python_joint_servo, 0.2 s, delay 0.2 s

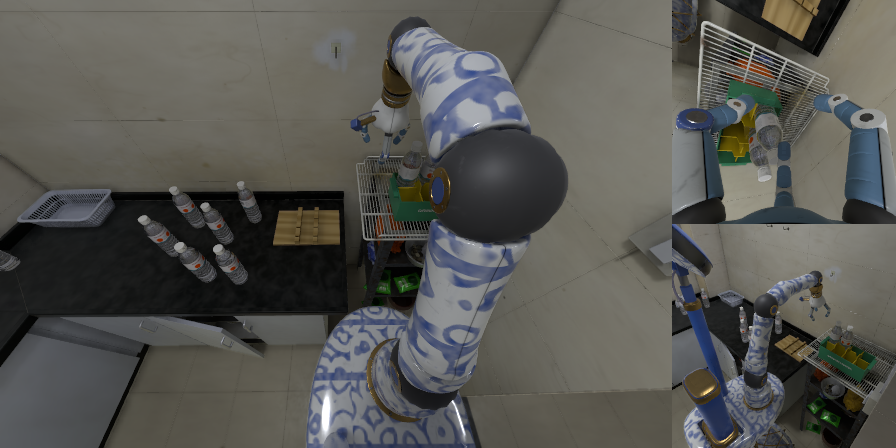R joints -13 12 -11 81 1 70 7, 565 24 499, 31 -1 -95, 95 -8 31, 75, tips 0 -46 146, 40 23 147, -39 23 147. Torso joints 582. Base. Head 0 52. Camera 16 151 849, 62 0 -78, 0 -100 0
arm.servo_j([-0.219, 0.205, -0.193, 1.406, 0.020, 1.220, 0.118])
arm.gripper.move(0.075)
arm.move_thumb(0.000, -0.046, 0.146)
arm.move_index(0.040, 0.023, 0.147)
arm.move_middle(-0.039, 0.023, 0.147)
torso.move(0.582)
base.move(0.000, 0.000, 0.000)
head.move(-0.001, 0.902)

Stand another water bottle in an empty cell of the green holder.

arm.servo_j([-0.350, 0.158, -0.097, 1.556, -0.020, 1.095, 0.190])
arm.gripper.move(0.076)
arm.move_thumb(0.000, -0.045, 0.146)
arm.move_middle(-0.040, 0.023, 0.147)
head.move(-0.003, 0.901)
